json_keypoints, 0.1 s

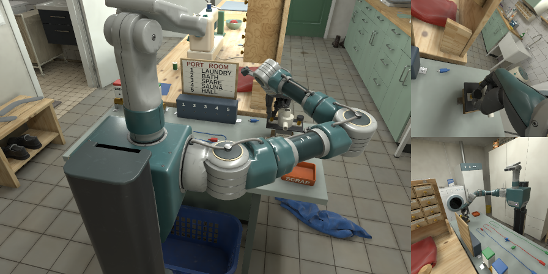R 593 -268 1007, 0 1 -100, 86 -52 0, 10, tips 16 29 124, 15 65 125, 6 43 69, -10 40 62, -21 40 56. Base. Camera -380 -223 1558, 80 18 -58, 22 -97 0
{"arm": {"points": [592.9, -268.9, 1126.6, 580.3, -260.5, 1006.6, 605.7, -275.9, 1006.5], "thumb": [16.1, 29.4, 123.8], "index": [15.1, 64.9, 124.5], "middle": [6.3, 43.3, 69.2], "ring": [-9.8, 40.3, 61.7], "little": [-21.4, 39.6, 55.6]}, "base": [0.0, 0.0, 0.000]}

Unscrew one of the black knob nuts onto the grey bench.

{"arm": {"points": [593.5, -270.0, 1126.9, 583.4, -268.3, 1006.9, 603.4, -269.7, 1006.9], "thumb": [17.5, 49.1, 117.7], "index": [17.7, 47.9, 119.2], "middle": [6.3, 43.3, 67.1], "ring": [-9.8, 40.5, 59.5], "little": [-20.7, 40.2, 54.3]}, "base": [0.0, -0.1, 0.000]}
